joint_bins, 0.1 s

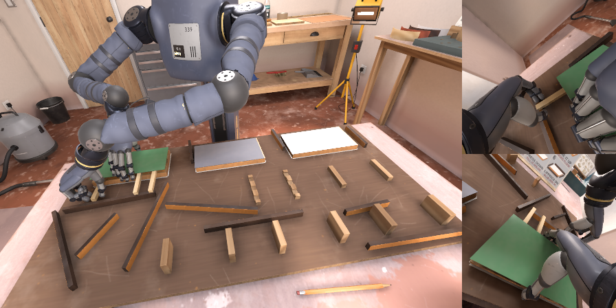R joints 52 37 -75 118 32 -69 48, 465 -44 34, 0 0 -100, 85 52 0, 96, tips 15 -21 118, 21 115 118, 4 116 119, -12 113 119, -29 109 99. L joints 73 14 -88 68 80 -45 -6, 616 -51 44, 0 0 -100, -52 86 0, 24, tips 15 -27 124, 23 -66 125, 6 -66 125, -10 -40 66, -22 -39 59. Torso joints 635. Base. Camera 808 489 482, -70 -35 -63, -40 91 -6

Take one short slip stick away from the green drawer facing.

128 128 128 128 129 127 128 255 128 128 128 128 127 128 128 126 129 128 128 128 128 127 129 128 128 128 128 128 128 128 65 128 128 128 128 128 128 128 128 128 128 128 128 128 128 128 128 128 128 128
